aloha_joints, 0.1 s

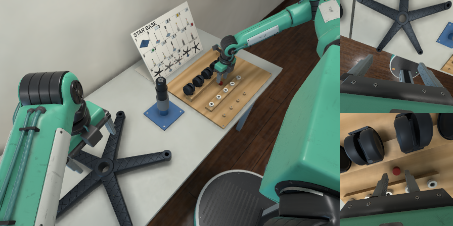R joints 73 78 -103 113 -106 64 -123, 438 -447 44, 0 0 -100, -31 -95 0, 40. L joints 111 54 -94 110 106 -98 56, 528 269 386, 0 0 -100, 0 -100 0, 110. Torso joints 625. Base. Camera 243 350 843, 32 -47 -82, -85 -52 -3
[1.931, 0.946, -1.641, 1.914, 1.844, -1.708, 0.980, 1.00, 1.276, 1.367, -1.802, 1.971, -1.852, 1.120, -2.151, 0.37, 0.625, 0.000, 0.000, 0.000]

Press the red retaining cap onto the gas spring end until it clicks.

[1.930, 0.946, -1.642, 1.914, 1.843, -1.706, 0.980, 1.00, 1.275, 1.343, -1.852, 1.944, -1.870, 1.072, -2.132, 0.37, 0.626, 0.000, 0.000, 0.000]
